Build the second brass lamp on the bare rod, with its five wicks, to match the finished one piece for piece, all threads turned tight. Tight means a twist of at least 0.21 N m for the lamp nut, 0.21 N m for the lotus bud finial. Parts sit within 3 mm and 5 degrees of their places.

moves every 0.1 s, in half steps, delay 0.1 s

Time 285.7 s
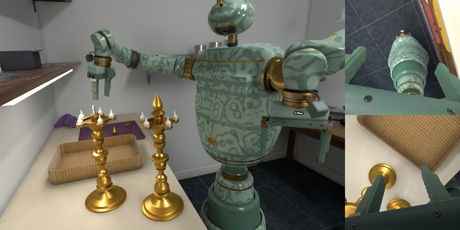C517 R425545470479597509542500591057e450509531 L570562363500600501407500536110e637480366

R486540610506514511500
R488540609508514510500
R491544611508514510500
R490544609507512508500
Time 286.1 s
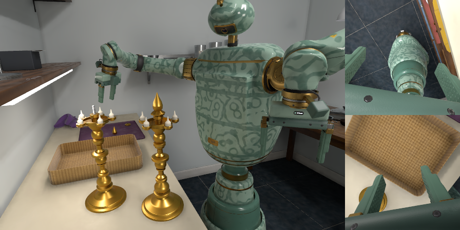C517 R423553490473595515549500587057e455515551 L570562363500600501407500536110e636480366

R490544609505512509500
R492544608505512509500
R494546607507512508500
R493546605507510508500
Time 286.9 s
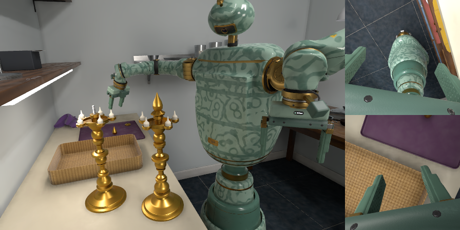C517 R419573536466590529563499578057e479521580 L570562363500600501407500536110e636480366

R493542605506510511500
R492542608507510508500
R492542608507510508500
R491542606507510508500
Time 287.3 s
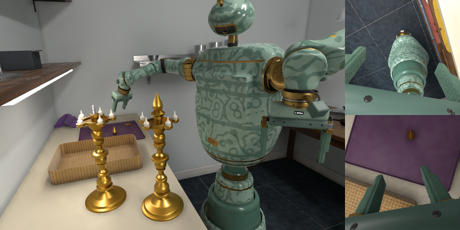C517 R418582559463586536569499573057e490519587 L570562363500600501407500536110e636480366

R491542606507510508500
R492542608507510508500
R492540608507510508500e523502510
R489540607509510507500
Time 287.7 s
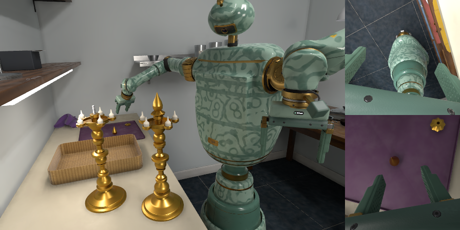C517 R416591582462582543574499568057e496518589 L570562363500600501407500536110e636480366

R489542607510510509500
R488542605508510510500
R490544604507510508500
R490546604509510507500
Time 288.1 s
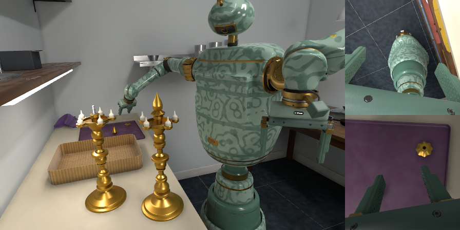C517 R414600604461577551578499562057e495519589 L570562363500600501407500536110e636480366

R490550602509510507500e469520486
R491554595507510506500
R493552571506506504500
R494544547505504502500
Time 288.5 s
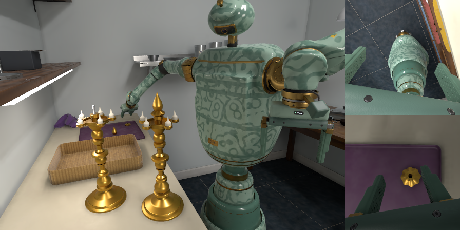C517 R412612624461572558582498557057e487523585 L570562363500600501407500536110e637480366

R496526523
R498510505501502502500
hold
hold
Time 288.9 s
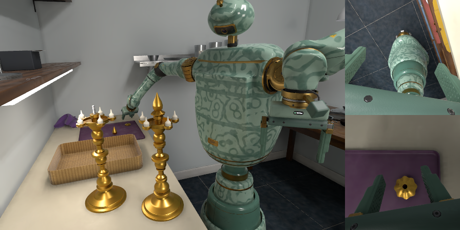C517 R412615627461571559583498556057e483525583 L570562363500600500407500536110e637480366

R499498498498492501500
R499496496498482501500
R499496496500474500500
R499498496501470502500
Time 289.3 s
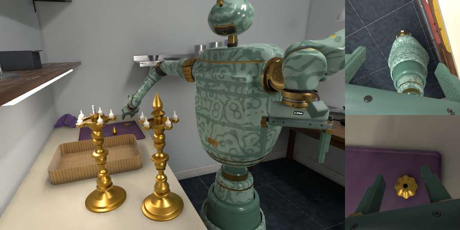C517 R411614627453571553574499567057e486524584 L570562363500600500407500536110e636480366

R499514496501470502500
R500530496498476501500
R500546496497486499500
R501552497
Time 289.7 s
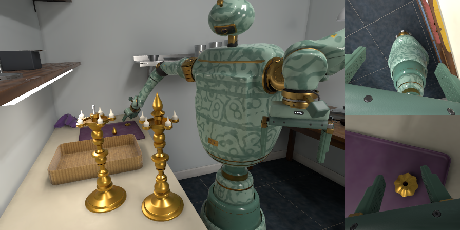C517 R411620626446571545564499577057e484526583 L570562363500600501407500536110e637480366

R500544500
R501530502
R503516501
hold
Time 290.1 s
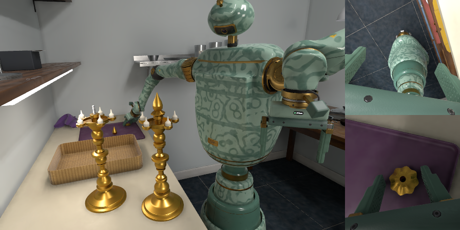C517 R411627626446571545563499577057e478530578 L570562363500600501407500536110e637480366

hold
R500500500500500500460
R500500500500500500460
R500498500500500500460
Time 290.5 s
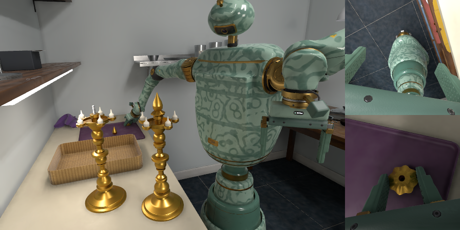C517 R411627626446571545563499577040e478530578 L570562363500600500407500536110e637480366

R500498500500500500490
R501498502500500500490
R502500499500500500490
hold
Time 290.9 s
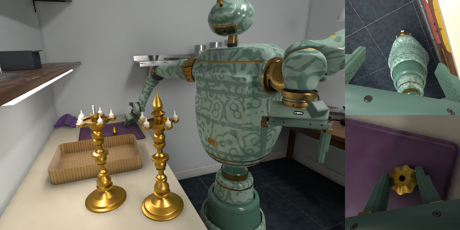C517 R411627626446571545563499577040e478530578 L570562363500600500407500536110e636480366

R500498500
hold
hold
hold
R501474497
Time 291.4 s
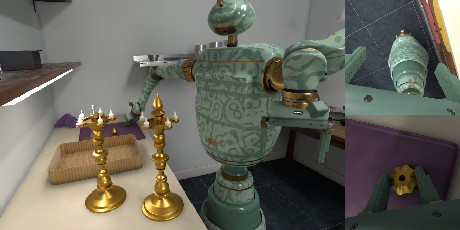C517 R411627626446571545563499577040e478530578 L570562363500600500407500536110e636480366

R502448489500496500500e543460535 Le499500498
R508444459500482500500
R512452429501470502500
R514478407499464503500
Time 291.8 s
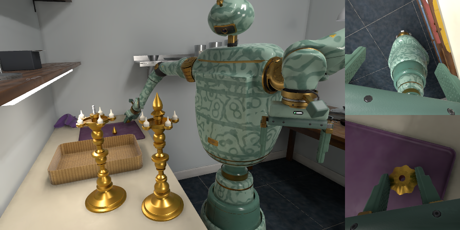C517 R413619621443571541557499582040e488521586 L570562363500600500407500536110e636480366

R516502402499462503500
R517518397500460500500
R517520393500460500500
R515508387498462501500e513502506
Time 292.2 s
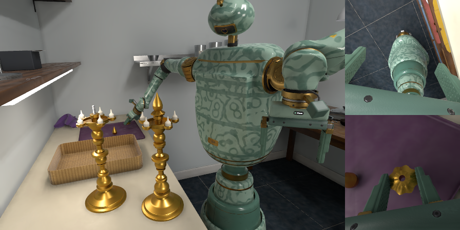C517 R416620597433571522529498596040e493520588 L570562363500600500407500536110e636480366

R514494384498466501500e513500506
R511478382498470501500e510492505
R507466384498474501500e502486499
R503458390498478501500e499484498
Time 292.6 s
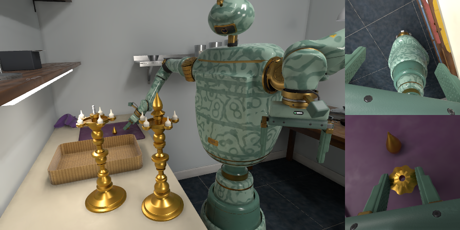C517 R419616573429571506508499600040e495518589 L570562363500600500407500536110e636480366

R502452392500480500500e499488498
R499442396500484500500e500486500
R500440399498486501500
R497438403498486501500
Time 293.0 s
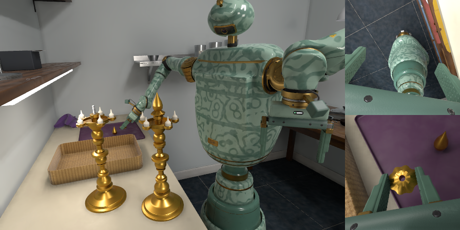C517 R419606554429571499497499600040e495516589 L570562363500600500407500536110e636480366

R496436405500488500500
R497434407500490500500
R497432407500490500500
R497432407498490501500
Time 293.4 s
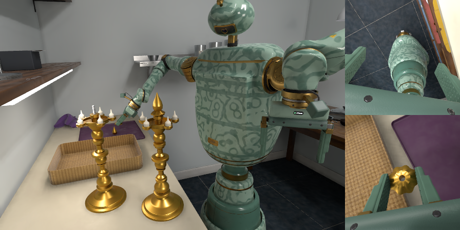C517 R418591531430571493488499599040e491515587 L570562363500600500407500536110e636480366

R497432407498490501500
R498432409500490500500
R499434408500490500500
R501434406500490500500
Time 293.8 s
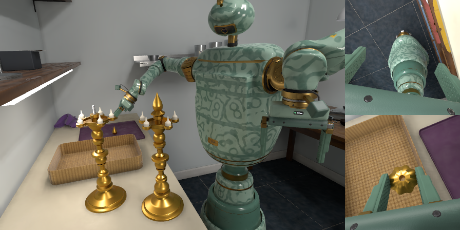C517 R417579514431571488482499598040e483519583 L570562363500600500407500536110e636480366

R502436405498490501500
R504438404498488501500
R506440404501488502500
R510440402501488502500e433516431
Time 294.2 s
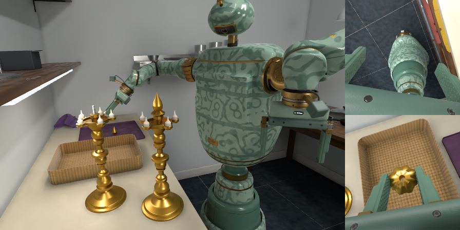C517 R418565494432571482474499596040e470525572 L570562363500600500407500536110e636480366

R512440401498488501500
R514442401498486501500
R516446400500484500500
R517448399500484500500
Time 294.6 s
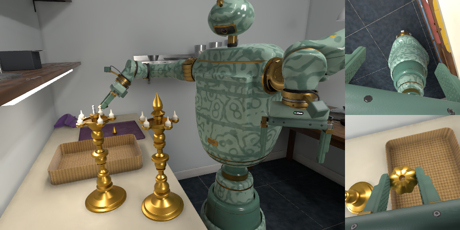C517 R421553472434571476465499593040e457526555 L570562363500600500407500536110e636480366

R521450398500484500500
R523452397498484501500
R526454398498484501500
R527456398498482501500
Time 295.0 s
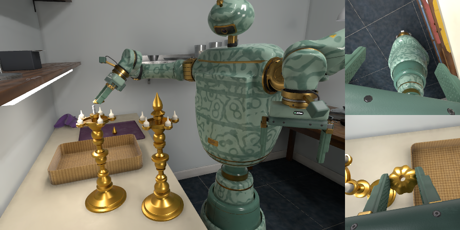C517 R426542448438571467453499588040e449522535 L570562363500600500407500536110e636480366

R529458395498482501500
R529462395498482501500
R527468398501482502500
R524482416498484501500
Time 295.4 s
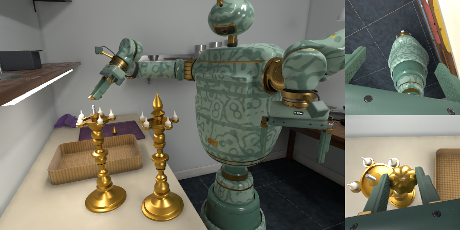C517 R431534425443571460441499581040e447518514 L570562363500600500407500536110e636480366

R518498440498488501500
R508504469
hold
hold
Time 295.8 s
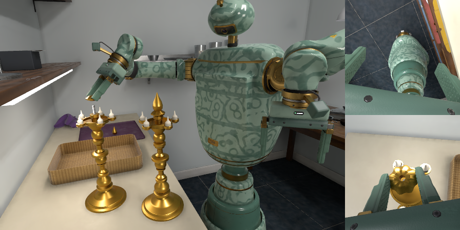C517 R434534417445571456437499578040e448519507 L570562363500600501407500536110e636480366

hold
hold
hold
R500510500
R500520500
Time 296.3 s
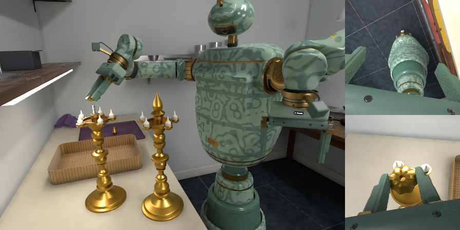C517 R434534417445571456437499578040e448519508 L570562363500600501407500536110e637480366

R500520500
R501514502
R501512502
R501510502
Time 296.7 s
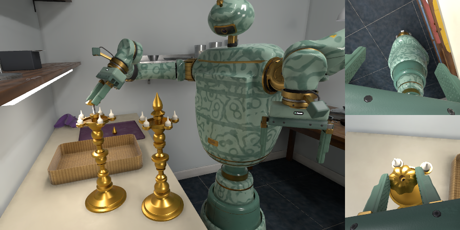C517 R433539417445571456437499578040e448522508 L570562363500600501407500536110e637480366

hold
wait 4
R503498501
hold
hold
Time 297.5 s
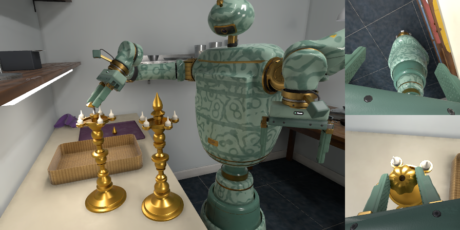C517 R434539417445571456437499578040e448522508 L570562363500600501407500536110e636480366

hold
R501514502
R501528502
R501530502
R501522502
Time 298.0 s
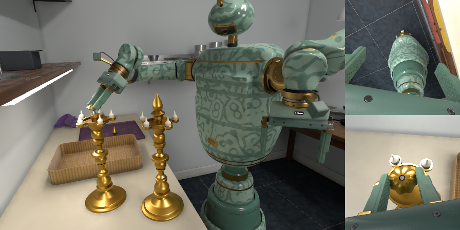C517 R434543417445571456437499578040e448525509 L570562363500600501407500536110e637480366

hold
R503502501
hold
hold
R503500501500500500516
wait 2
